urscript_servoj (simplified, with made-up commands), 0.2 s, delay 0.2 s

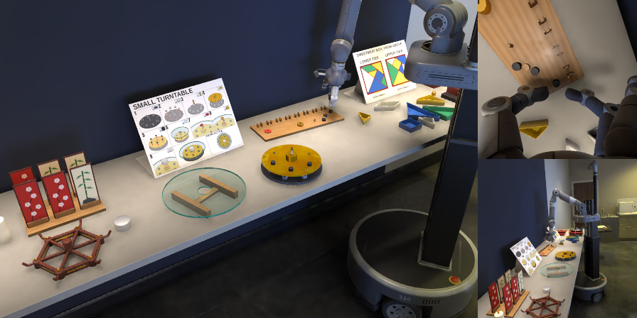R joints 24 51 4 121 -22 2 73, 482 -144 66, 11 0 -99, 29 -96 3, 28, tips 0 -27 157, 30 124 157, 0 24 160, -30 123 159. Torso joints 950. Base. Camera 79 1804 972, 35 -77 -53, -92 -40 -4
servoj([0.4130, 0.8980, 0.0633, 2.1159, -0.3881, 0.0320, 1.2660])
rq_move(209)
set_thumb([0.000, -0.027, 0.157])
set_index([0.030, 0.124, 0.157])
set_middle([0.000, 0.024, 0.160])
set_ring([-0.030, 0.123, 0.159])
set_torso([0.950])
set_base([0.000, 0.000, 0.0000])

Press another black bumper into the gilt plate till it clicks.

servoj([0.3952, 0.9380, 0.0424, 2.0968, -0.3711, 0.0015, 1.2771])
set_index([0.030, 0.123, 0.158])
set_ring([-0.030, 0.125, 0.156])
set_base([0.000, 0.000, -0.0001])
